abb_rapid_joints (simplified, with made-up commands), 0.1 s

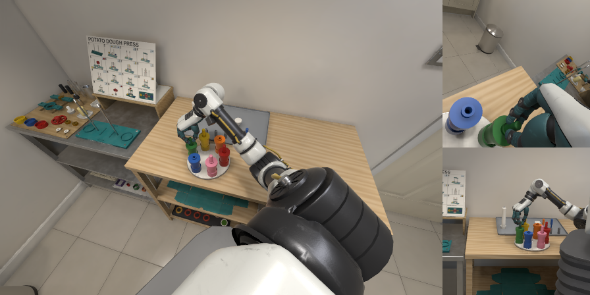R joints 23 33 105 62 -96 -36, 480 -296 128, 0 0 -100, 58 82 0, 7, tips 15 34 124, 24 54 126, 6 57 125, -10 43 56, -22 41 51. Torso joints 400. Base. Head -44 50. Camera 52 -58 648, 45 -45 -77, -70 -72 1
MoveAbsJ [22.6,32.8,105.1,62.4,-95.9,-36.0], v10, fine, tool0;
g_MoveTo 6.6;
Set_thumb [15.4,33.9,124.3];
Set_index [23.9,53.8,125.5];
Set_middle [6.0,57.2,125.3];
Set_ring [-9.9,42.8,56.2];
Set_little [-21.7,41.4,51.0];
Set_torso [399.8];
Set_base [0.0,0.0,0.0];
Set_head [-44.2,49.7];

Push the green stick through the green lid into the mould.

MoveAbsJ [22.9,32.8,105.2,62.5,-96.2,-35.8], v20, fine, tool0;
g_MoveTo 10.9;
Set_thumb [15.4,30.9,124.3];
Set_index [23.9,56.8,125.5];
Set_middle [6.9,60.2,125.3];
Set_ring [-9.9,41.3,56.2];
Set_little [-21.3,41.4,50.9];
Set_base [0.0,0.3,0.0];
